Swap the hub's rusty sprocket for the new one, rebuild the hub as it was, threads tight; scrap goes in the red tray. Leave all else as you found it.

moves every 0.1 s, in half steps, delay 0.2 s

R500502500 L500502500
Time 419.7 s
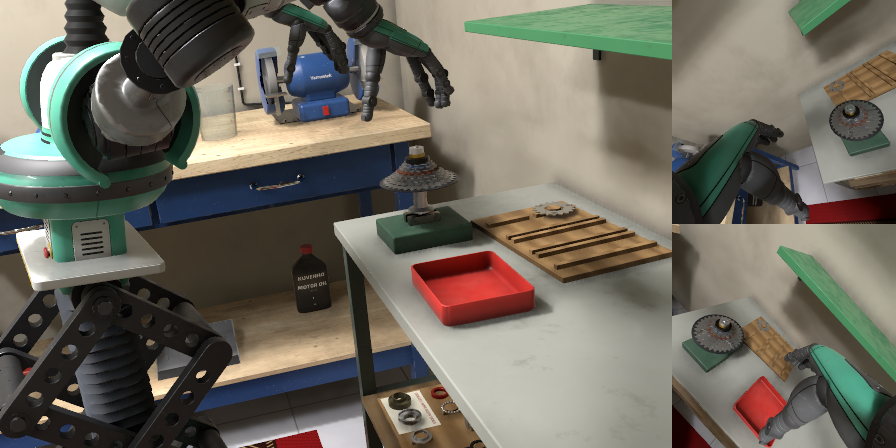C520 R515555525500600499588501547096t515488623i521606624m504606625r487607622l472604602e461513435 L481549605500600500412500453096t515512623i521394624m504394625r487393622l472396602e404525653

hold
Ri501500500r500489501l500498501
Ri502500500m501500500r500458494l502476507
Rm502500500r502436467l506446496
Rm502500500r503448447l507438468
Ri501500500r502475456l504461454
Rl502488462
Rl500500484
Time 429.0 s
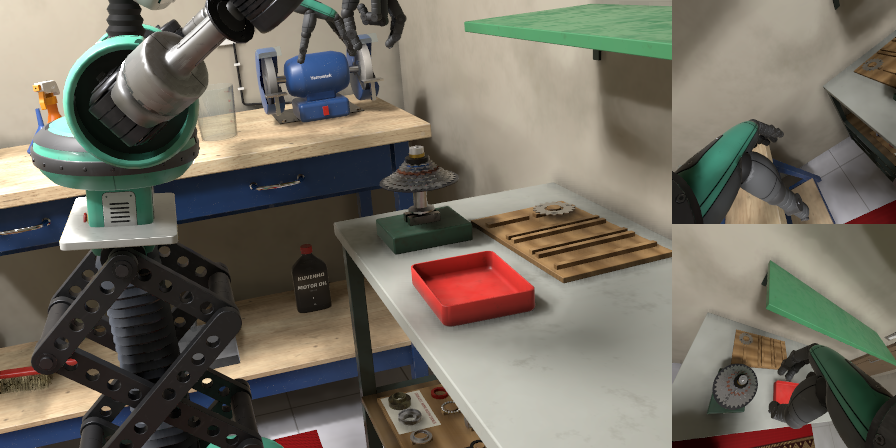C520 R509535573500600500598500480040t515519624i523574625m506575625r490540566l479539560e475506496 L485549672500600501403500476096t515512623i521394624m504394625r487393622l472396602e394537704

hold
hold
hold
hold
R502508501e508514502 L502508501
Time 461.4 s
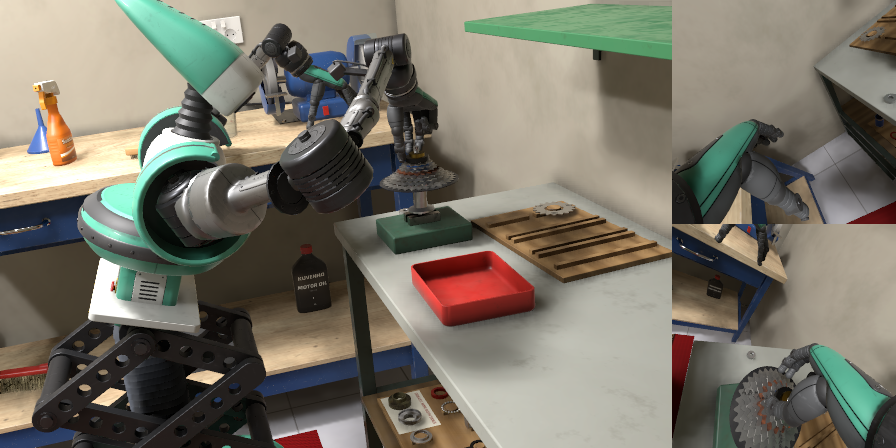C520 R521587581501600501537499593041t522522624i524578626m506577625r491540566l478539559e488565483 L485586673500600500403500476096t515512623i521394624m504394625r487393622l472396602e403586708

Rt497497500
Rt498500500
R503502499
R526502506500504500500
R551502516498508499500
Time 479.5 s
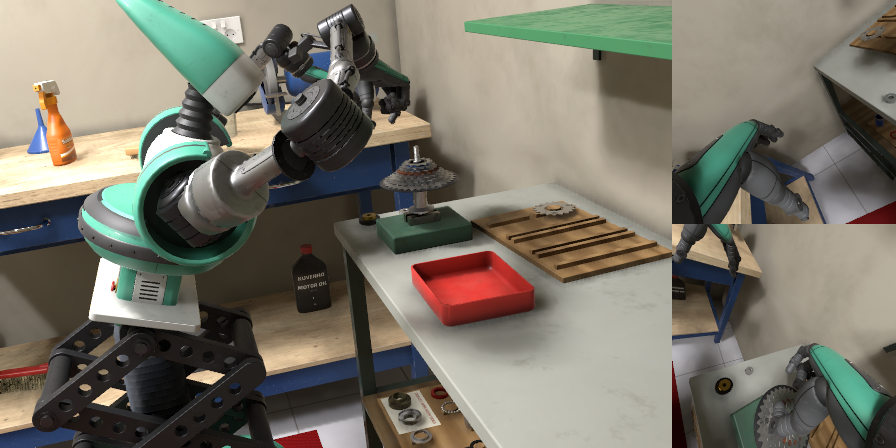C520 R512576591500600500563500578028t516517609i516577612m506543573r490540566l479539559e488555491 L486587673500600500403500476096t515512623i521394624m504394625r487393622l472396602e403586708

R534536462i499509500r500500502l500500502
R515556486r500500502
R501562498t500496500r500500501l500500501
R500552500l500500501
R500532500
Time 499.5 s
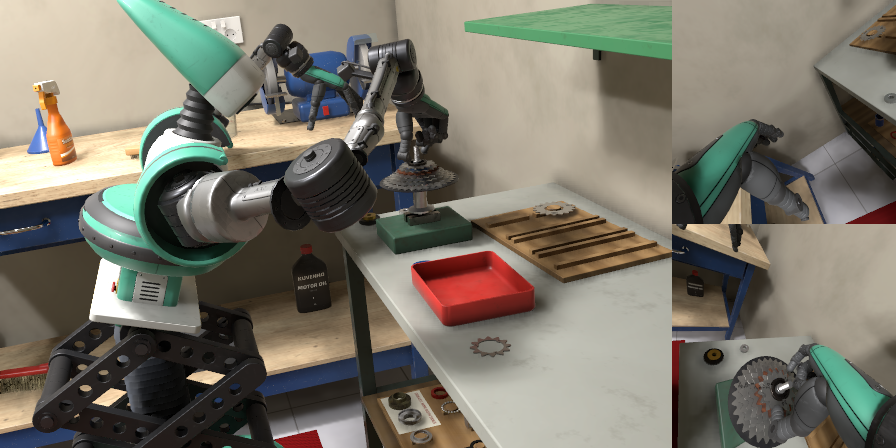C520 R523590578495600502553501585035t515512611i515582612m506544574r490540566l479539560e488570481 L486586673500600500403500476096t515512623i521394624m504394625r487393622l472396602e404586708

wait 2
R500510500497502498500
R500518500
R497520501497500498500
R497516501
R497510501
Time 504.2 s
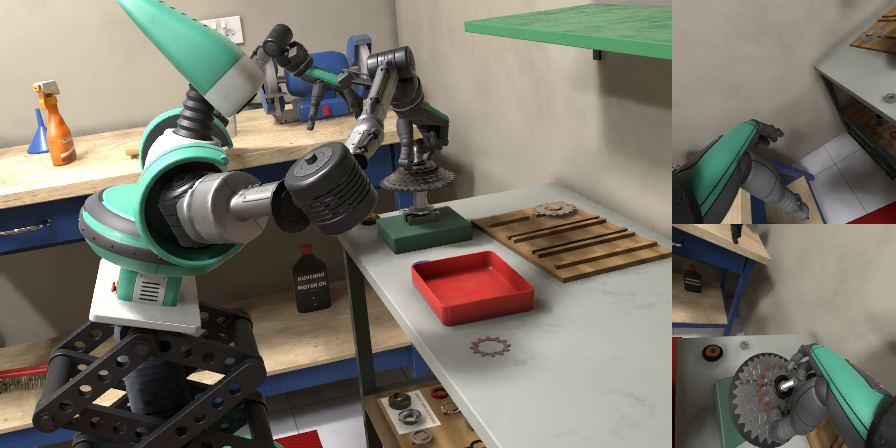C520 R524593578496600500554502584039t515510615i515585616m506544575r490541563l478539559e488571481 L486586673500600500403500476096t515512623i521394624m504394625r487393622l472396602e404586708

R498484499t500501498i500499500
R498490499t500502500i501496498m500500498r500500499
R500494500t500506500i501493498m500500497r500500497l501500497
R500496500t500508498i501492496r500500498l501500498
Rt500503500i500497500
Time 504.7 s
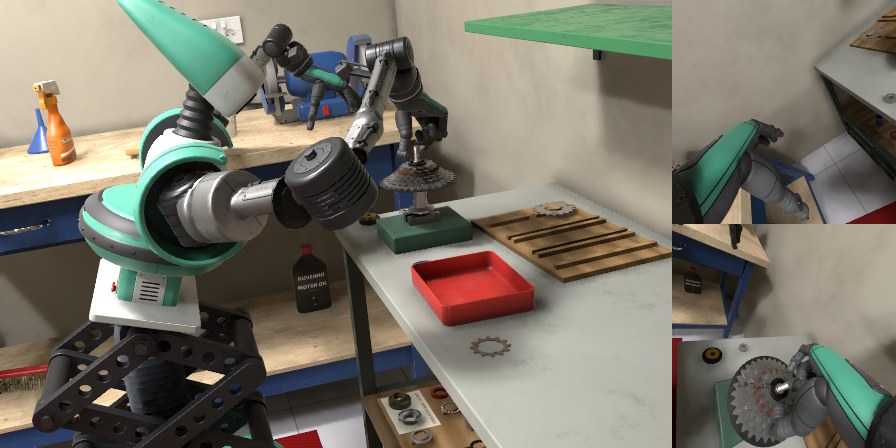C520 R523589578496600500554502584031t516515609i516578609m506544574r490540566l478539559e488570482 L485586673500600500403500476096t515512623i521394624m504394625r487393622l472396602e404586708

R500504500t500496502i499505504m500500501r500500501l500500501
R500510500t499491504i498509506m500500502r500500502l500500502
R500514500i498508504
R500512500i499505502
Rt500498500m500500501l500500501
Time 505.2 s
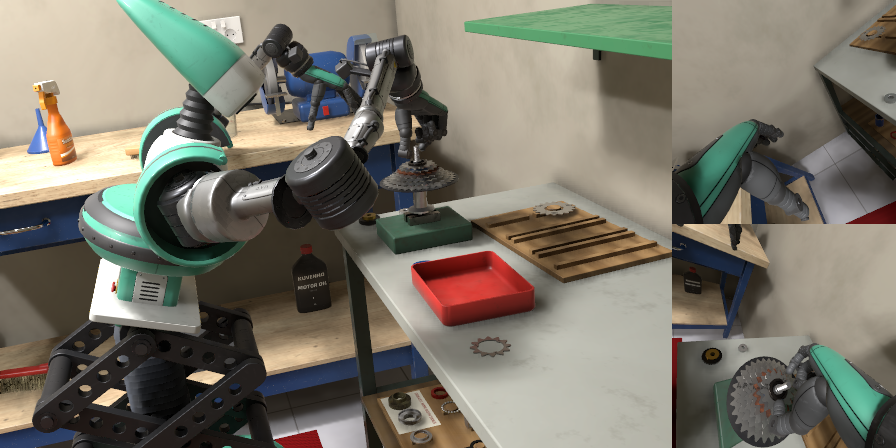C520 R523589578496600500554502584028t516517610i516577610m506544573r490540565l479539558e488570482 L486586673500600500403500476096t515512623i521394624m504394625r487393622l472396602e404586708

hold
hold
R498510499
R498516499500502500500
R497520501
R496518500m500499501
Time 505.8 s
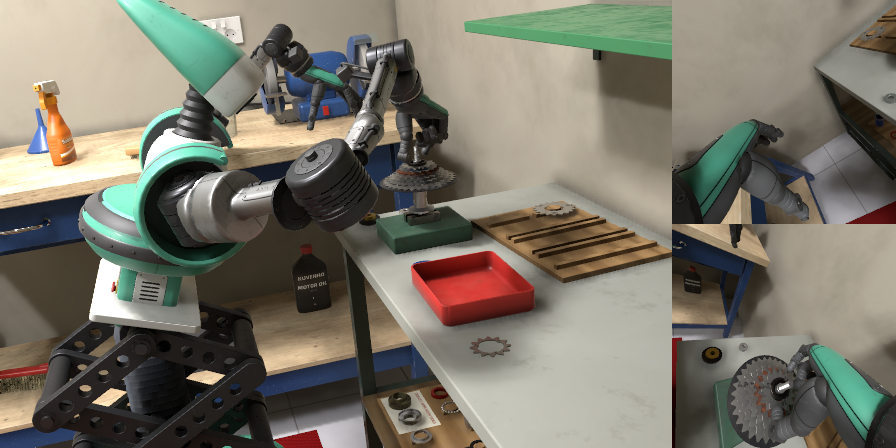C520 R524590578496600500554502584035t515512611i515582612m506544574r490540566l479539560e488571482 L486586673500600500403500476096t515512623i521394624m504394625r487393622l472396602e404586708

R497510501e498494496
hold
R497502501
Rt501503496i501497496
Rt501505495i501495495
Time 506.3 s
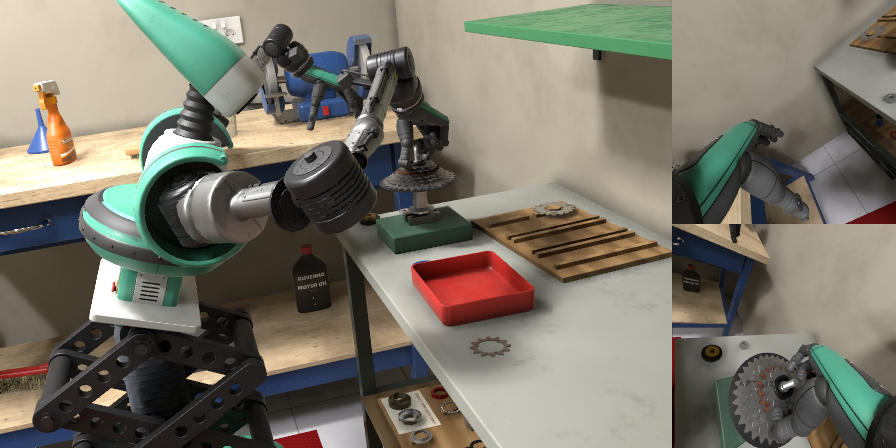C520 R524593578496600500554502584035t515512611i515582612m506543574r490540566l479539560e488571481 L486586673500600500403500476096t515512623i521394624m504394625r487393622l472396602e404587708

Ri501495496
Rt500501500i500499500
Rt499503500i500495500m500500499r500500499l500500499
Rt499507499i501492499m500500497r500500497l500500497
Rt500509498i501490498l501500497
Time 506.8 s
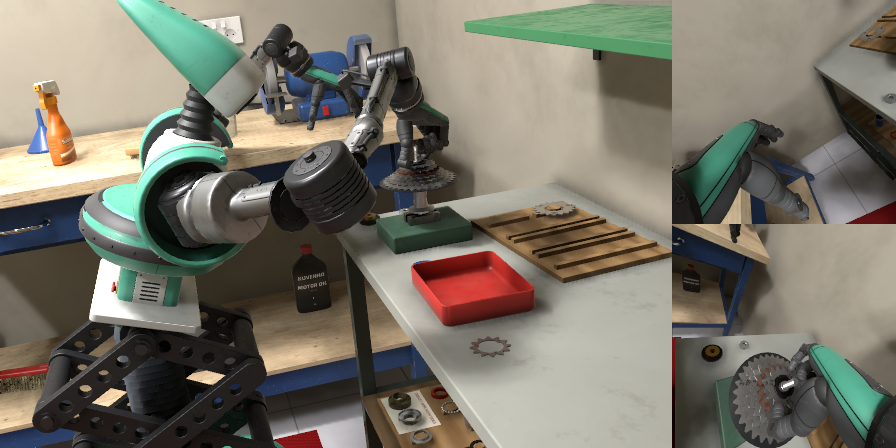C520 R524593578496600500554502584032t516515608i515580609m506543574r490540566l479539560e488571481 L486586673500600500403500476096t515512623i521394624m504394625r487393622l472396602e404587708

Rm500500497r500500497
Rm500500497r500500497l501501498
Rm500500497l501500498
Rm500500497r500500497l500500498
Rm500500497r500500497l500500498
hold
Rm500500497r500501498l500501498
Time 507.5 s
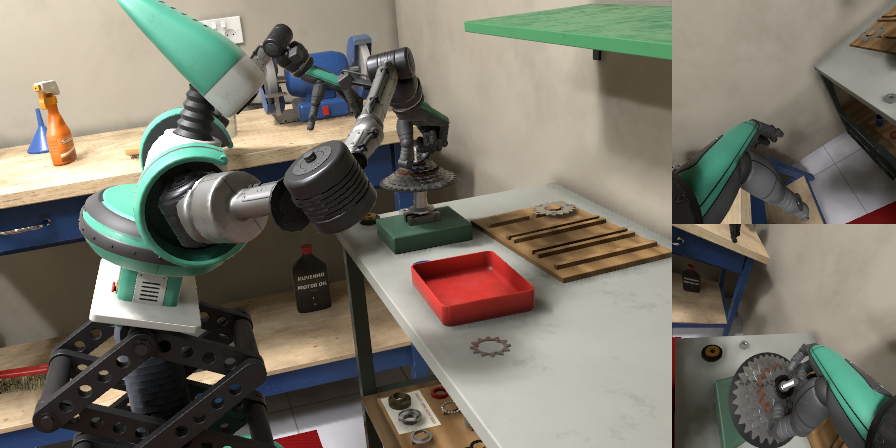C520 R524593578496600500554502584032t516515608i515580609m506544570r491540560l479540555e488571481 L486586673500600500403500476096t515512623i521394624m504394625r487393622l472396602e404587708

R497500501
R497498501
Rm501500497r499501499l500501498
R497496501
R497494501
R497494501499500497500m500500497r500501499
R496496502
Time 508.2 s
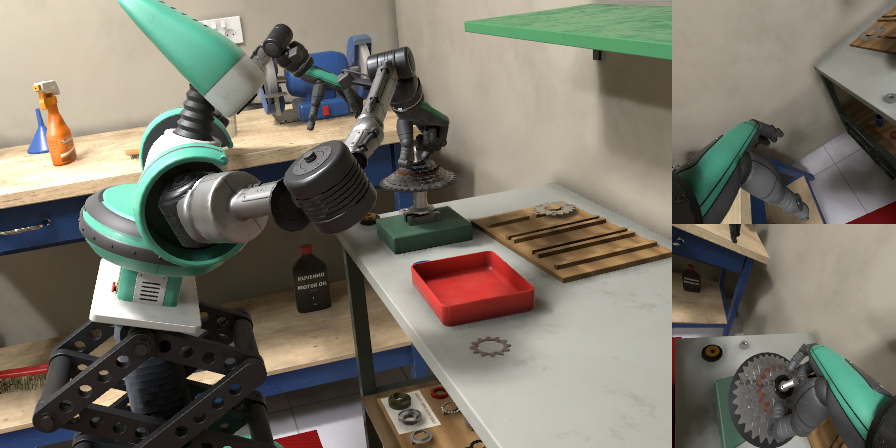C520 R524593578496600500554502584032t516515608i515580609m507545566r490541557l478541551e488571481 L486586673500600500403500476096t515512623i521394624m504394625r487393622l472396602e404587708

hold
hold
hold
R497504501
R497506501t499507499i501492498r500501500
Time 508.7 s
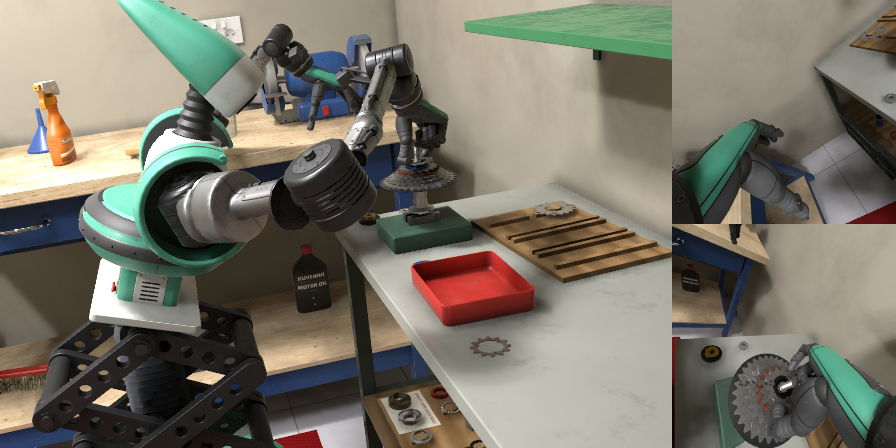C520 R524592578497600500554502584032t516515608i515580609m506545563r490542556l478542551e488570481 L486586673500600500403500476096t515512623i521394624m504394625r487393622l472396602e404587708

Rt500502500i501497500
Rt500499501i500501501r500499500
Rt500498502i500502503r500499500
Rt500498503i499503503
Ri500501502
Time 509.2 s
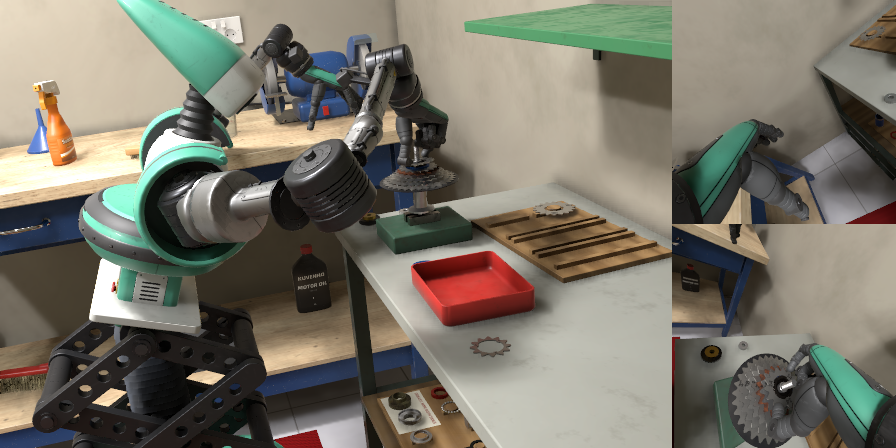C520 R524592578497600500554502584033t516515609i516580610m506545562r490542556l478542551e488570481 L486586673500600500403500476096t515512623i521394624m504394625r487393622l472396602e404587708

Rt500498504i500502504
R498502499t500498503
R498498499t500501498i500496495m500498512r500499510l501498509
R497490501t500505493
R497484501i501495493r500499508
R497486501t499502499i500499501
R499490502t500504499i501496499m500501499r500500499l500500499
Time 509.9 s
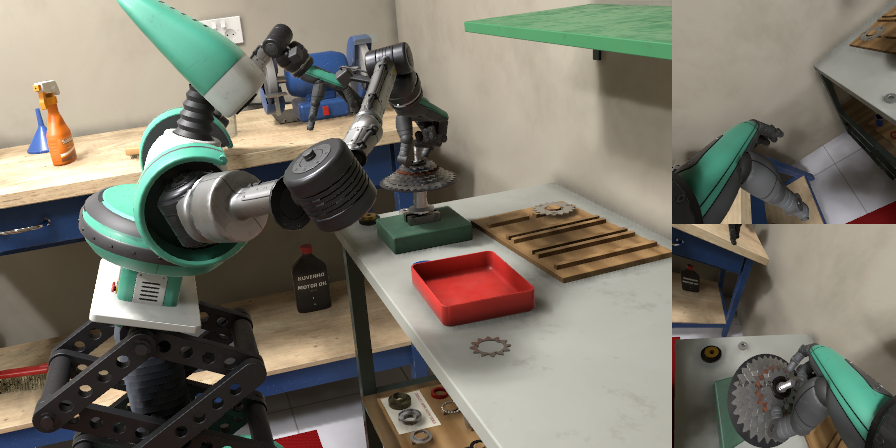C520 R524591578497600500555502584032t516513610i515579610m507543570r490540564l479539557e488570481 L486586673500600500403500476096t515512623i521394624m504394625r487393622l472396602e404587708

R500492500t500500499i500499499m500501500r499500500l500499500
R500494500t500496503i500504503
Ri499506504r500500501l500500501
R500504500
R500510500
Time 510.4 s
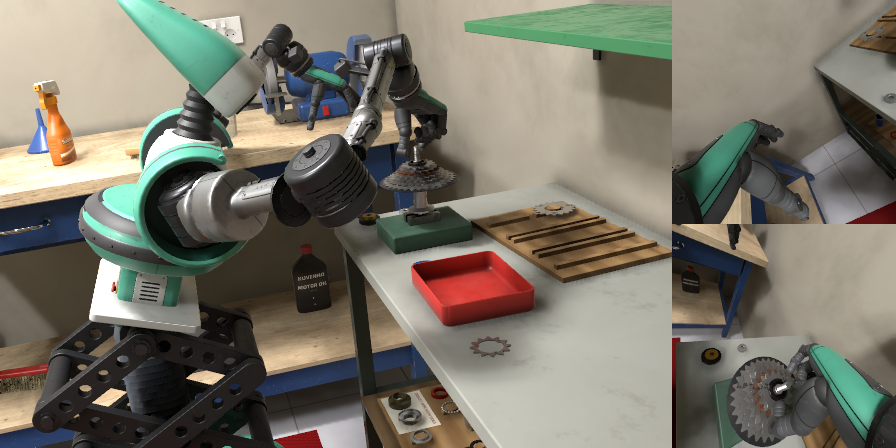C520 R523588578497600500554502584029t516516608i516577609m506544574r490540566l479539559e488569482 L486586673500600500403500476096t515512623i521394624m504394625r487393622l472396602e404587708

R498516499
hold
hold
R500502500
hold
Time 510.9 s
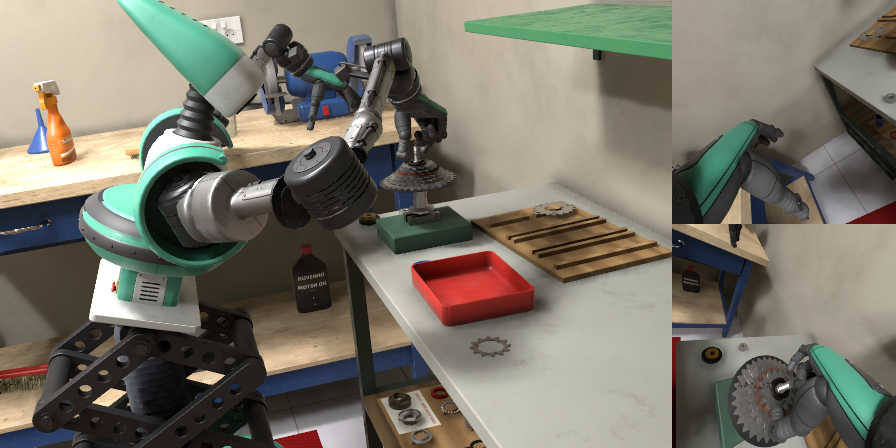C520 R523590578497600500554502584035t515512611i515582612m506544574r490540566l479539560e488570482 L486586673500600500403500476096t515512623i521394624m504394625r487393622l472396602e404587708

R500504500
R500510500
R502518501502502501500
R500522500m500499501
R498522499
R497512501m500499502
hold
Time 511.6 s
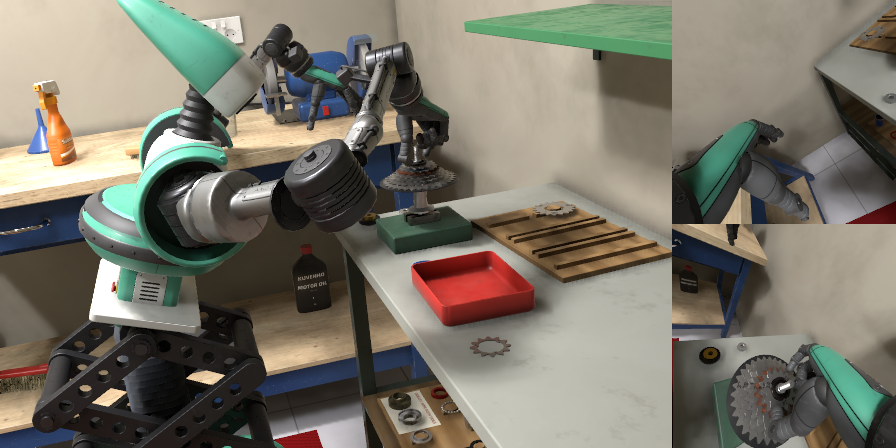C520 R524592578496600501555501583035t515512611i515582612m506544573r490540566l479539560e488571481 L486586673500600500403500476096t515512623i521394624m504394625r487393622l472396602e404587708

Rm499500501
Rt500503496i500497496
Rt501505495i501495495
Ri501495496m500500499
Rt500501500i500499500
Rt499503500i500496500r500500499l500500499
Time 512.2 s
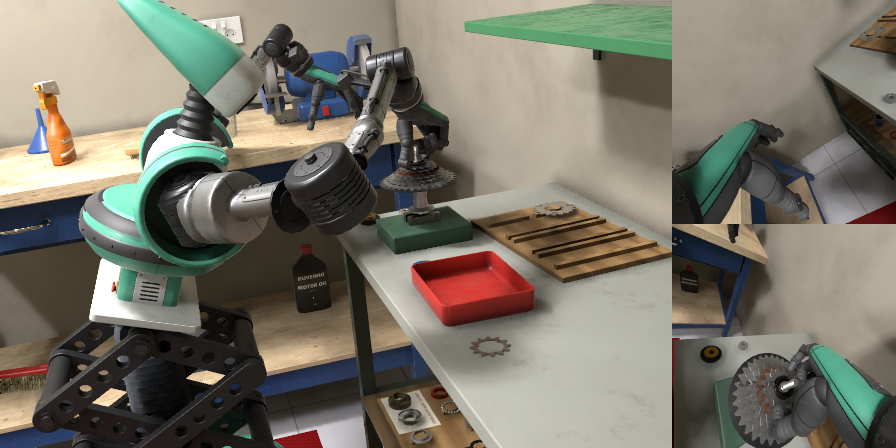C520 R524593578496600501555501583032t516514608i515580609m505543575r490540566l479539560e488571481 L486586673500600500403500476096t515512623i521394624m504394625r487393622l472396602e404587708

R499502502t500506500i501493500m501500497r500500497l500500497
Rt500507499i501492499l501500497
Rm501500497r500500497
Rt500508498m500500497r500500497l501501497
Rm500500497
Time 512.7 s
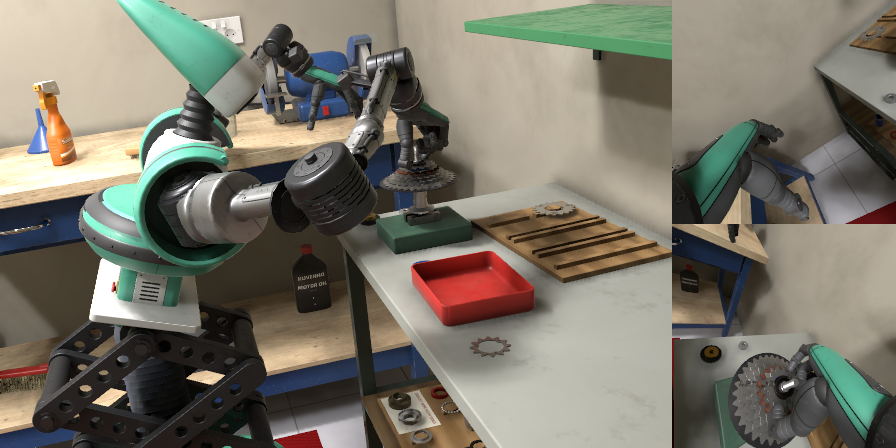C520 R524593578496600501555501583032t516514609i516579609m506544573r490540564l479539557e488571481 L486586673500600500403500476096t515512623i521394624m504394625r487393622l472396602e404587708

Rm500500497r500500497
Rm500500497r500500497l500500498
hold
Rm500500497r500501497l500500498
R497500501
R497498501
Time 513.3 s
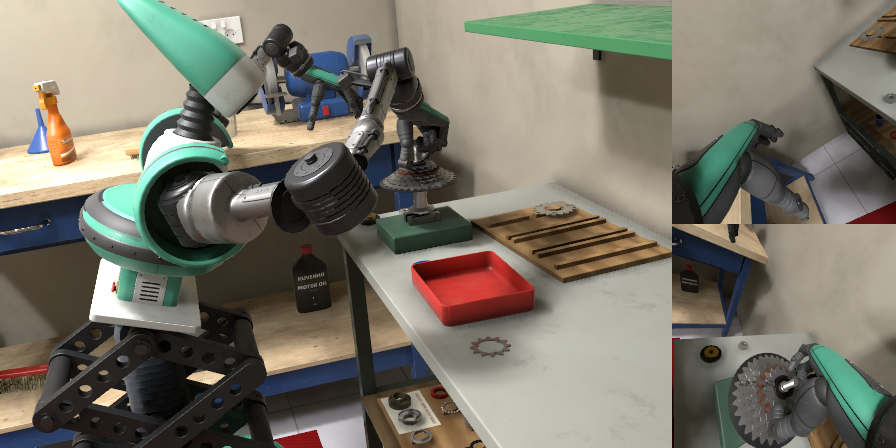C520 R524593578496600501555501583032t516514609i516579609m506545569r490540559l479540553e488571481 L486586673500600500403500476096t515512623i521394624m504394625r487393622l472396602e404587708

Rm500500497r499501499l500501499
R497496501
R497494501
R497494501m500500497r500501499l500501499
hold
hold
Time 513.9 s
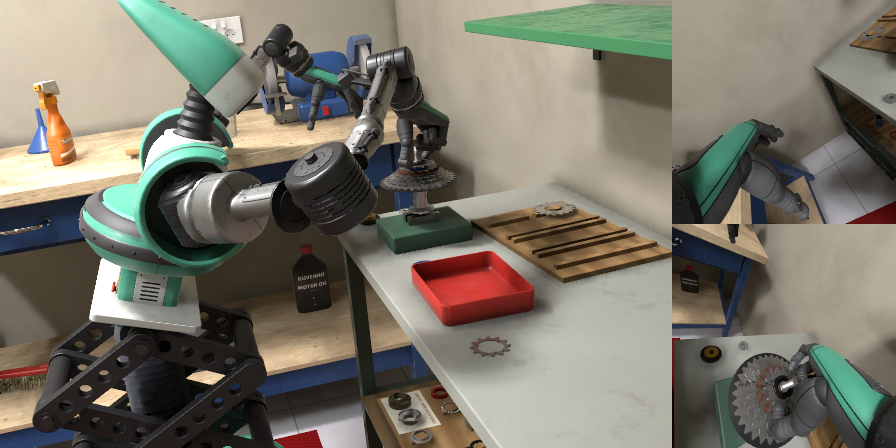C520 R524593578496600501555502583032t516514608i516580610m506545566r490542557l478541552e488571481 L486586673500600500403500476096t515512623i521394624m504394625r487393622l472396602e404587708

hold
R497494501
R497488501
R497478501
R500470500
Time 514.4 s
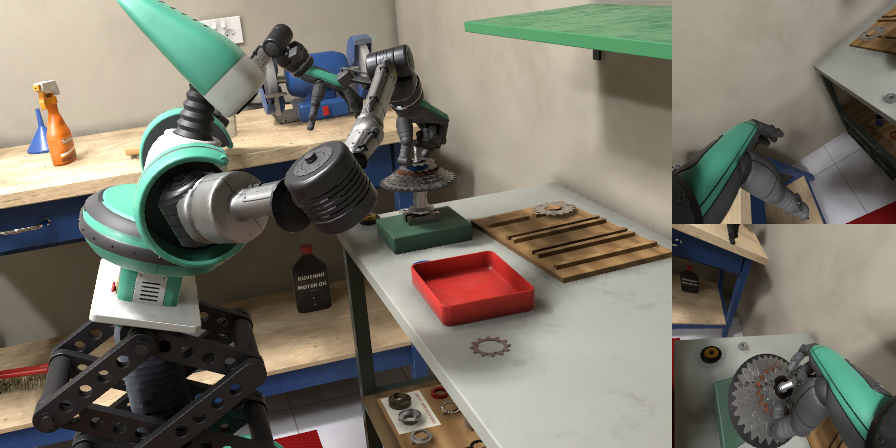C520 R524592578496600501555501583033t516515608i516580610m506545564r490542556l478542551e488571481 L486586673500600500403500476096t515512623i521394624m504394625r487393622l472396602e404587708

R500458500e502478513
R497450501e502474515
R497450501e501472514
R498458499
R498474499
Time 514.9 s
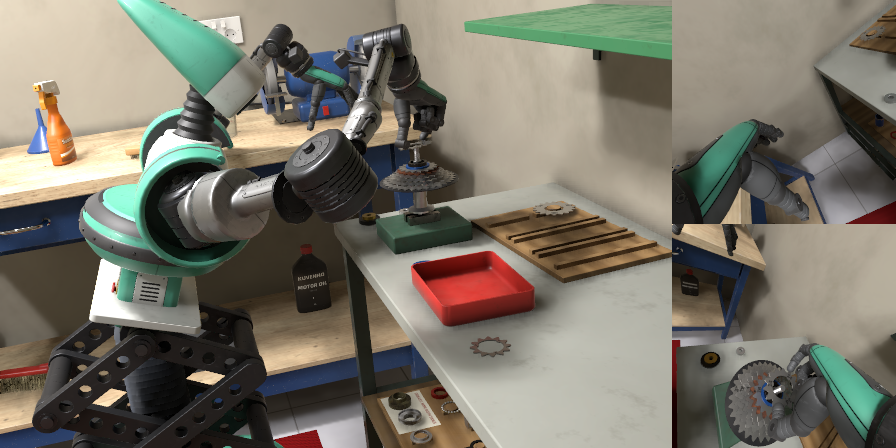C520 R523583579496600501555501583032t516515608i516580610m506545564r490542556l478542551e488567483 L486587673500600500403500476096t515512623i521394624m504394625r487393622l472396602e404587708

hold
hold
hold
R498502480501500503500
R497504459502500504500
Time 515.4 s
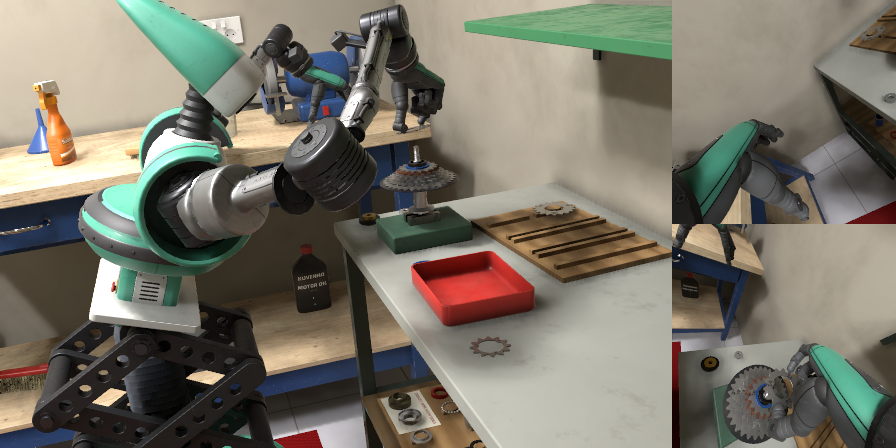C520 R523577578496600501555501583032t516515608i516580610m506545564r490542556l478542551e489564485 L486587673500600500403500476096t515512623i521394624m504394625r487393622l472396602e404586708

R496506432506500506500
R496506416507500509500
R495510399507500511500
R493522394509500512500
R495546399509500512500
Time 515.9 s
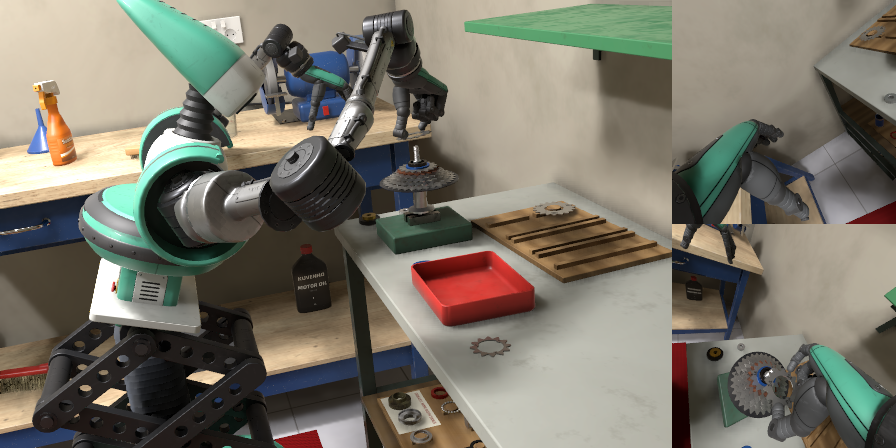C520 R522577567493600504555501583032t516515608i516580610m506545564r490542556l478542551e483569476 L486586673500600500403500476096t515512623i521394624m504394625r487393622l472396602e404586708

R494570415506500510500
R498594445
R498608471
R499616490
R499616497
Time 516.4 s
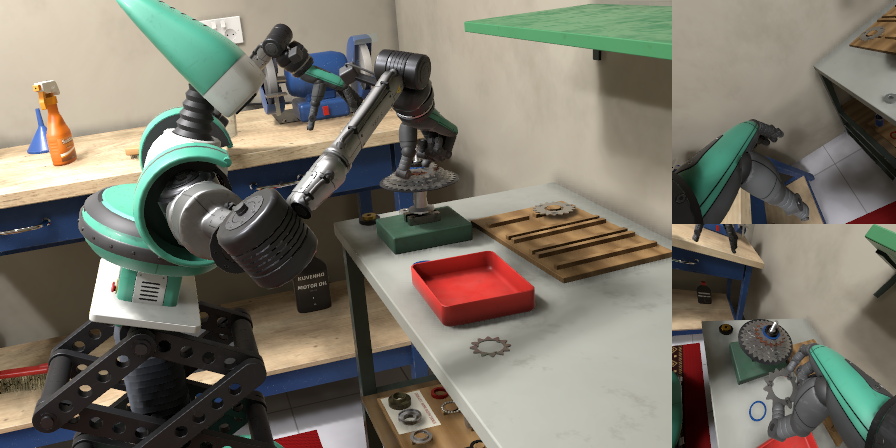C520 R520590544484598510555500583032t516515608i516580610m506545564r490542556l478542551e466580462 L486586673500600500403500476096t515512623i521394624m504394625r487393622l472396602e404586708

R500608500
R500596500
R500576500
R500554500
R500530500
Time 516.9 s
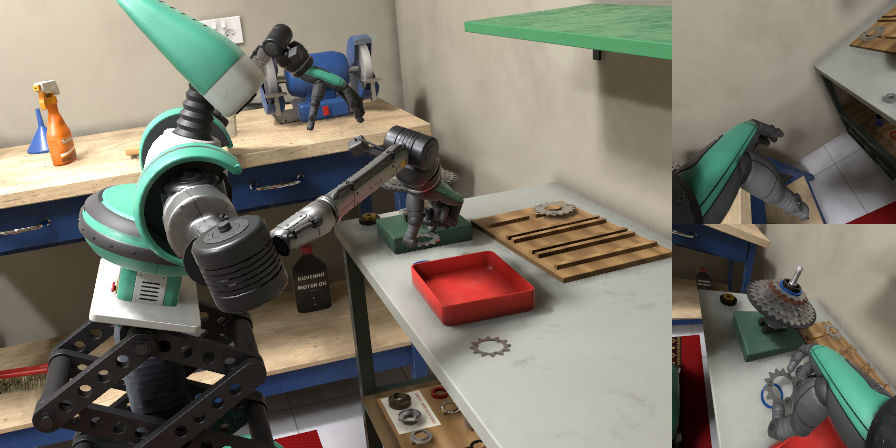C520 R520618543484598510555501583032t516515608i516580610m506545564r490542556l478542551e459585458 L486586673500600500403500476096t515512623i521394624m504394625r487393622l472396602e404586708

hold
hold
hold
R500506500
R500510500
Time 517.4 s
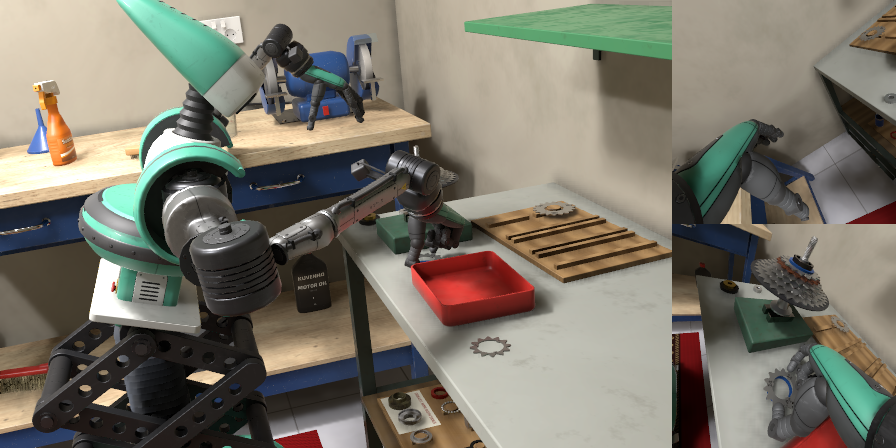C520 R520625543484598510555501583032t516515608i516580610m506545564r490542556l478542551e458586458 L486586673500600500403500476096t515512623i521394624m504394625r487393622l472396602e404586708

R498514499
R498512499501500498500t500505499i501494498m500500499r500501500
R500508500t500502500i500498500r500501500
R500504500t500499501i500501501m500500501r500499500
Rt500498502i500502502m500500501r500499500
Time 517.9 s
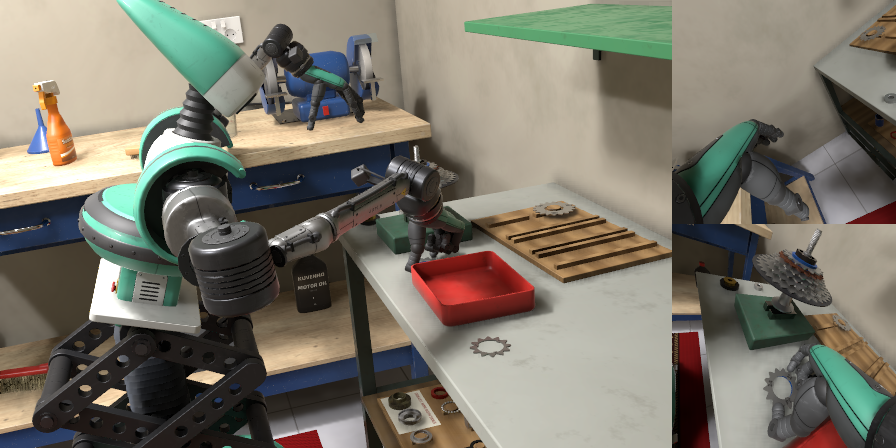C520 R520627543484598510555500583032t516515608i516580610m506545563r490543556l478542551e457586458 L486586673500600500403500476096t515512623i521394624m504394625r487393622l472396602e404586708

Rt500498503i500502503
hold
Rt500498504i500502504
R500500500t499498503
R500498500t498497503
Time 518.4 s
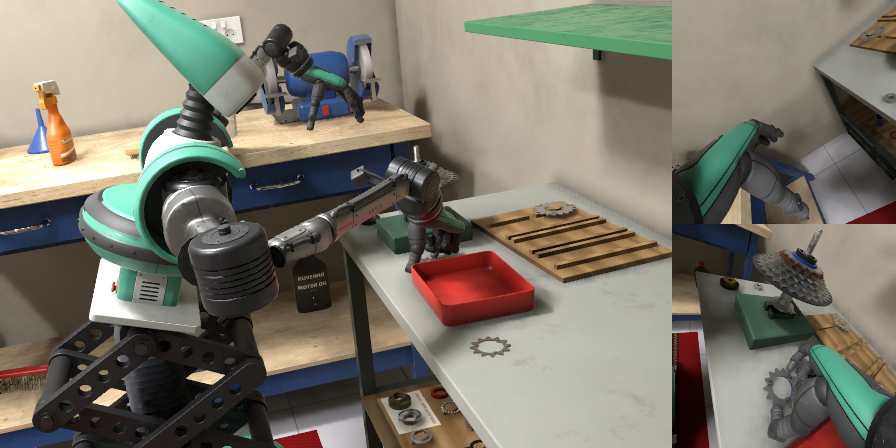C520 R520627543485598510555500583035t516513611i516582613m506545564r490542556l478542551e457586458 L486586673500600500403500476096t515512623i521394624m504394625r487393622l472396602e404586708

Rt498496503i500501502
Rt498496502i499500500
hold
Rt499496501
R498502499t500500497i500498496m500499510r500498510l501497509
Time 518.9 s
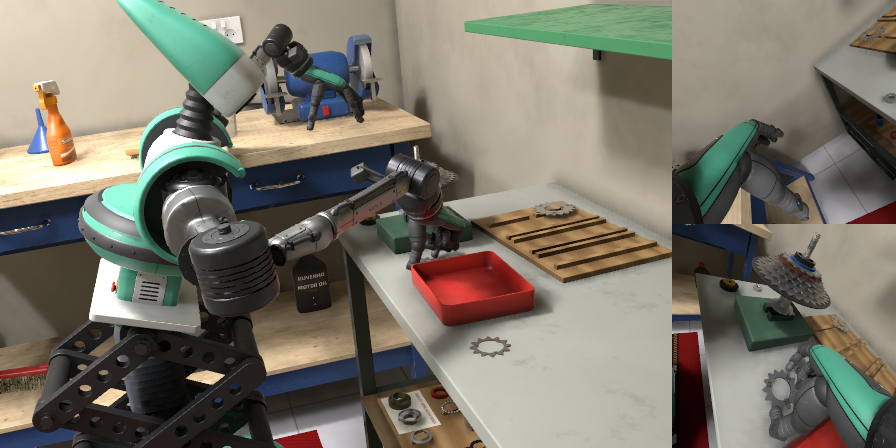C520 R520626543485598510555500583037t514512615i515584616m506545564r490542556l478542551e457586458 L485586673500600500403500476096t515512623i521394624m504394625r487393622l472396602e404586708

R498488499t501503493i501495493
R498466499t501504493i501495493
R498440499t501505495i501496496m500500503
R500420500498500496500t501504497i501496498
R499402502t500502500i500499500
R499392502496498495500t501504499i501496499m500500498r500501498l500500499
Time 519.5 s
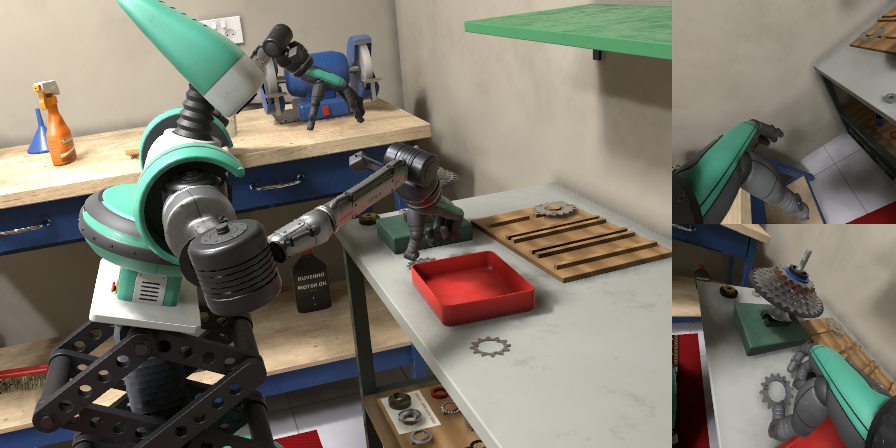C520 R520620543485598510555500583030t515515608i516578608m506544574r490540566l479539560e458586458 L486586673500600500403500476096t515512623i521394624m504394625r487393622l472396602e404586708

R499388502496498495500t500501499i500499500m500500501r500501500l500501500
R499388506496498495500t501503498i501497499m500500499r500500499l500500499
R497394524497498494500t500500499i500501501m500500501r500500501l500500501e554468530
R500404547497498494500i500501500e564460540
R503428574495498492500t500499501r500500501e572460552
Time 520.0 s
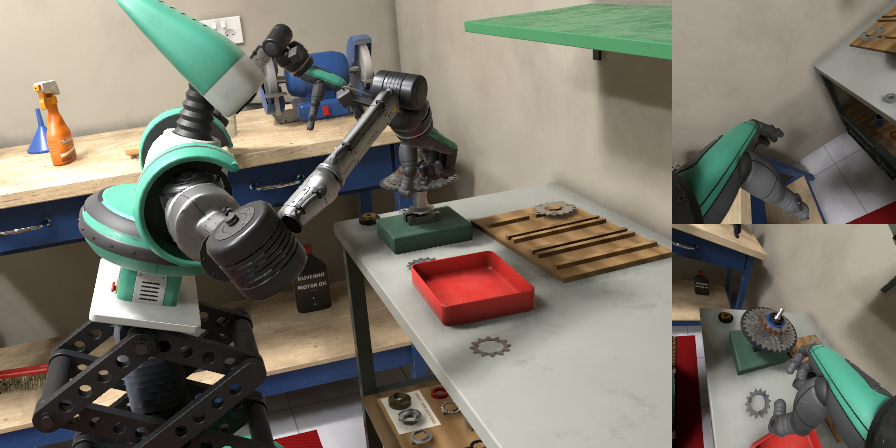C520 R520592543489599507555500584024t516519606i517574607m506544574r490541565l479539559e465582461 L486586673500600500403500476096t515512623i521394624m504394625r487393622l472396602e404586708

R506456596493498491500e575462565
R506480611493500491500e571464572
R505492612496500491500e557464573
R504510595498500492500
R506526573497498494500
